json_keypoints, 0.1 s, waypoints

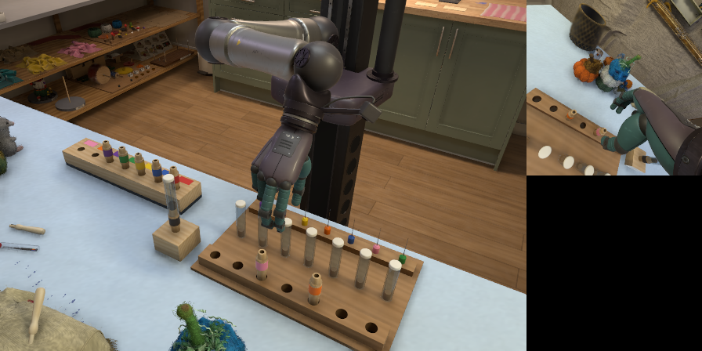R 616 322 202, -1 -1 -100, 99 16 -1, 55, tips 15 11 124, 24 82 125, 6 82 125, -10 40 66, -21 39 59. Base. Camera 1062 639 666, -63 -52 -58, -64 77 1
{"arm": {"points": [617.4, 324.0, 322.2, 579.3, 316.4, 202.6, 653.6, 328.4, 201.9], "thumb": [15.4, 11.4, 124.4], "index": [24.1, 81.8, 125.1], "middle": [6.4, 81.7, 125.3], "ring": [-9.7, 39.9, 65.7], "little": [-21.5, 38.7, 59.5]}, "base": [0.0, 0.0, 0.000]}

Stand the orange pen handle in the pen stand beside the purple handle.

{"arm": {"points": [617.0, 388.6, 292.2, 580.2, 375.7, 172.6, 654.8, 387.9, 172.2], "thumb": [15.5, 10.9, 123.9], "index": [24.0, 81.8, 125.1], "middle": [5.9, 83.0, 124.8], "ring": [-9.8, 40.9, 64.6], "little": [-21.2, 38.9, 58.6]}, "base": [0.1, 0.2, 0.000]}
